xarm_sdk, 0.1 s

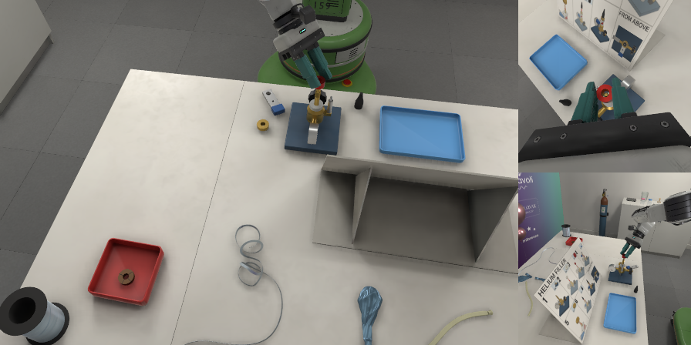R 795 50 180, 42 58 -69, 81 -58 0, 26. Base. Camera 1486 84 829, -54 -14 -83, -21 98 -3
arm.set_servo_cartesian([795.3, 50.4, 179.9, -179.9, -46.1, 54.1])
arm.set_gripper_position(231)
base.move(0.0, 0.0, 0.0)

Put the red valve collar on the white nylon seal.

arm.set_servo_cartesian([795.0, 49.6, 161.5, -180.0, -46.0, 54.1])
arm.set_gripper_position(6)
